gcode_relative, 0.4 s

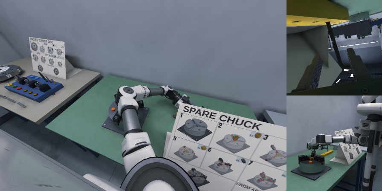R 730 -155 96, -35 -91 -22, 93 -36 0, 46. Base. Camera 247 29 614, 67 25 -70, 35 -94 0

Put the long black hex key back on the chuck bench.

G91 G1 X-11.1 Y-26.9 Z-10.4
